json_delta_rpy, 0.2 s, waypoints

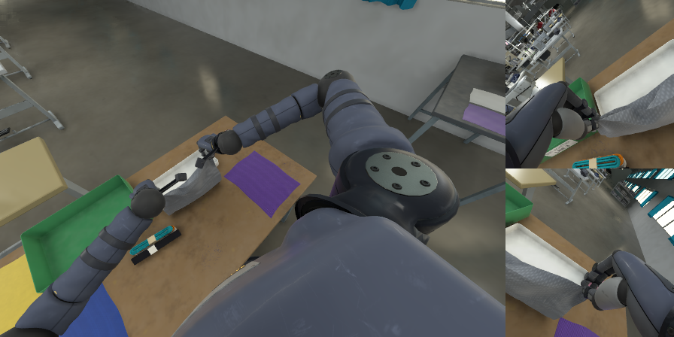R 544 -177 260, 18 3 -98, 97 14 18, 0, tips 16 45 122, 22 55 126, 5 53 125, -13 48 121, -27 50 110. L 524 52 228, 14 2 -99, -98 -14 -14, 0, tips 15 -41 125, 23 -51 126, 4 -47 126, -13 -47 122, -27 -49 109. Base. Head -40 56. Camera 105 -46 799, 43 -36 -83, -64 -77 0

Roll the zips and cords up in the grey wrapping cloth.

{"right": {"position": {"x": -26.3, "y": -3.9, "z": -24.5}, "rotation": {"roll": -0.2, "pitch": 0.7, "yaw": 0.0}, "thumb": {"thumb_x": 1.3, "thumb_y": 13.0, "thumb_z": -5.9}, "index": {"index_x": -2.0, "index_y": -10.9, "index_z": -4.1}, "middle": {"middle_x": 0.3, "middle_y": -3.5, "middle_z": -1.5}, "ring": {"ring_x": 0.0, "ring_y": -0.1, "ring_z": 0.0}}, "left": {"position": {"x": -23.4, "y": -3.5, "z": -21.3}, "rotation": {"roll": -0.1, "pitch": 0.7, "yaw": 0.0}, "grip": 0.01, "thumb": {"thumb_x": 2.5, "thumb_y": -22.2, "thumb_z": -9.1}, "index": {"index_x": -3.2, "index_y": 13.3, "index_z": -4.9}, "middle": {"middle_x": 1.0, "middle_y": 6.3, "middle_z": -3.4}, "ring": {"ring_x": 0.0, "ring_y": -0.7, "ring_z": 0.0}, "little": {"little_x": -0.2, "little_y": -0.2, "little_z": 0.2}}}
